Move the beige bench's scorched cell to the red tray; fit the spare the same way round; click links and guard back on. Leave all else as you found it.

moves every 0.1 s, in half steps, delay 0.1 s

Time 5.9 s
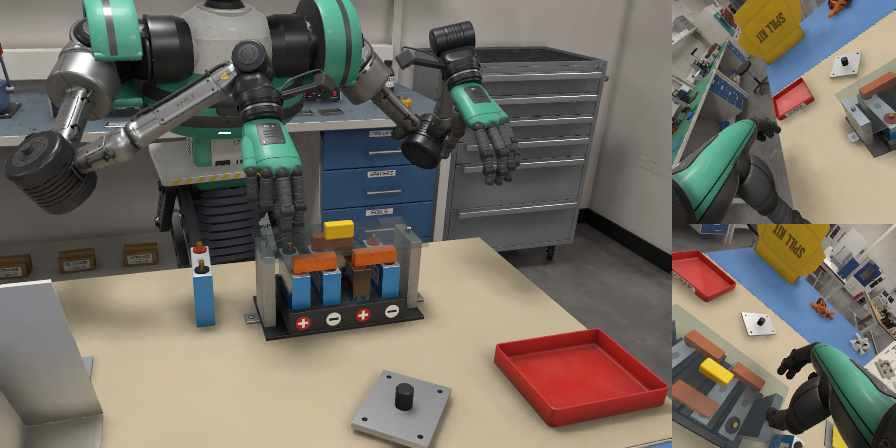C523 R487583450499600501531501405044t515516624i524574626m506576625r490540566l479539560e403571460 L558577493500600500461500592096t515524616i521386619m504385620r487384616l472388596e554588575

R576500539499506498500t500503500m500497500e568448490 Lt500501500i500499500m500499500
R557502530502504499500t500499500m500499500e550456494 Lt500506498
R531502517t501510499i499495499m500495499r500500498l500500499e529474496 Lt500509497
R511500506t500503500i500500499m500499500r500500499l500500499e510490498
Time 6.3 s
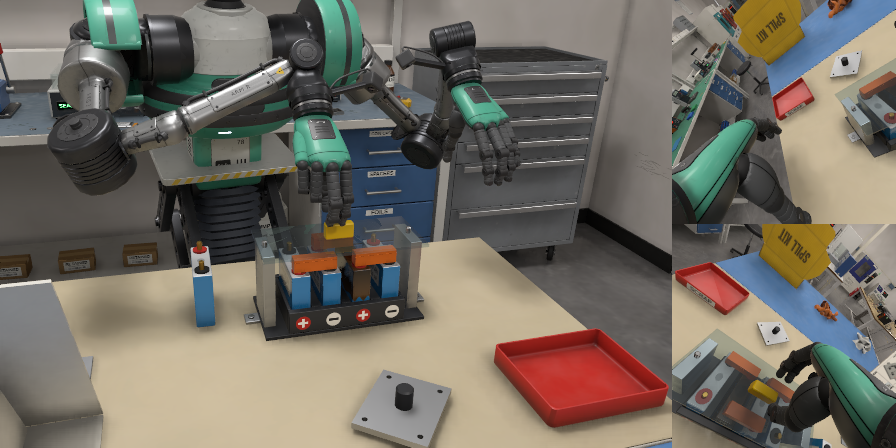C523 R503584459499600501526501404036t515520624i524570626m506571625r490540566l479539560e419560459 L558577493500600500461500592096t515520619i521386619m504385620r487384616l472388596e554588575

Ri500501500r500501500l500500501
R500498500499500498500r500500501l500500501
hold
hold
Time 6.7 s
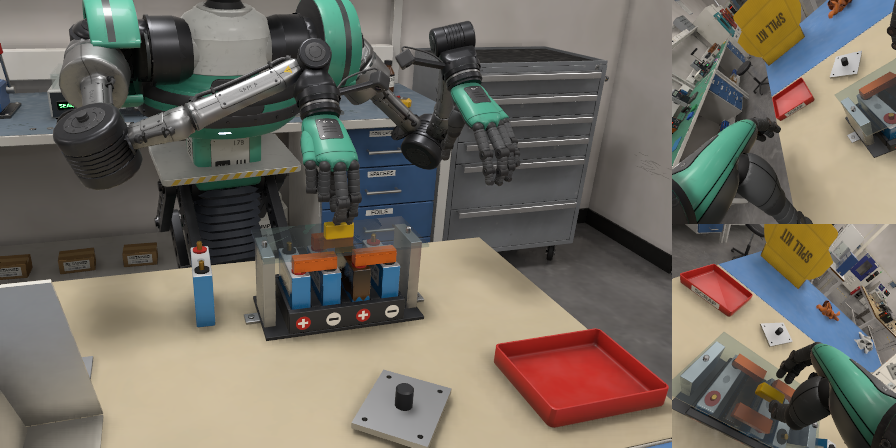C523 R504583459499600501526501404032t515524624i524570625m506570625r490540566l479539560e419560459 L558577493500600500461500592096t515521618i521385619m504384620r487384616l472388596e554588575

R498510501e495496498
R499526503t500502500i500499500m500499500e491490495
R499534503t500506500i500495500m500495500e489492496
R498534501498500501500i500495500
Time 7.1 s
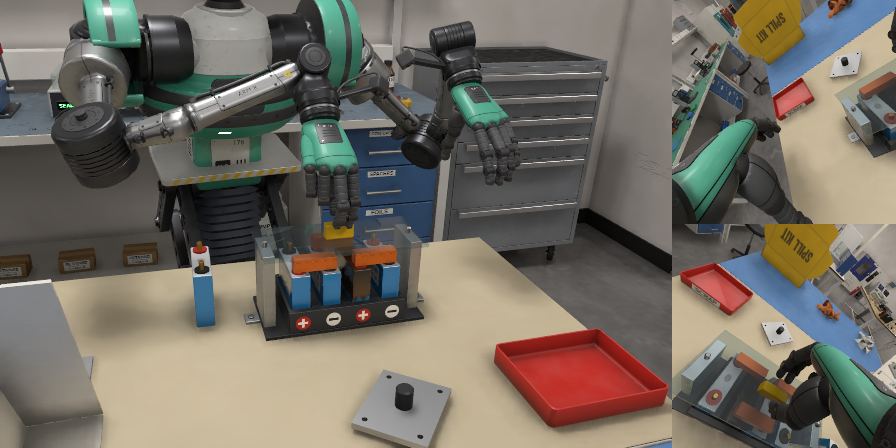C523 R504586460500600501526501404032t515524624i524570625m506570625r490540566l479539560e418559458 L558577493500600500461500592096t515521618i521385619m504384620r487384616l472388596e554588575

R498524501t500505500i500495500m500495500
Rt500504500i500495500m500495500
Rt500504500i500495500m500495500
Rt500504500i500495500m500495500
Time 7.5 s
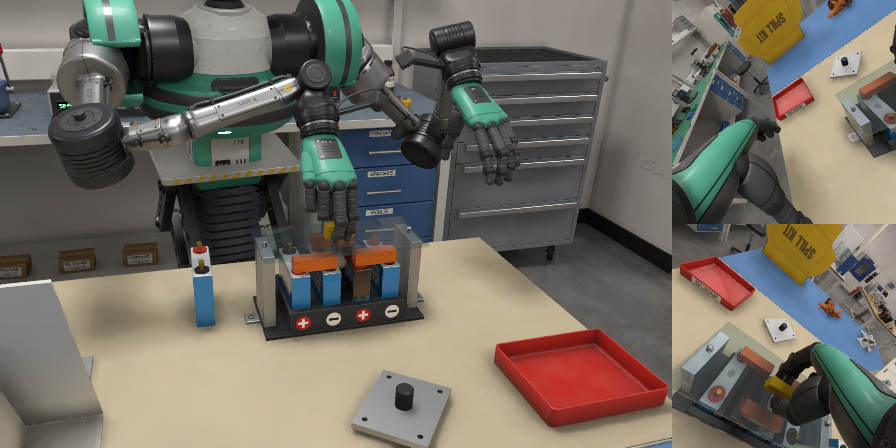C523 R504591460499600500526500404017t515531625i524563626m506563625r490540566l479539560e417560458 L558577493500600500461500592096t515521618i521385619m504384620r487384616l472388596e554588575

Rt500505500i500494500m500495500
Rt500503499i500498499m500498499
R501500502t501516494i499492497m500493496r500500498l500500498
Rt503528488i497487494m499487493r500500497l501500497
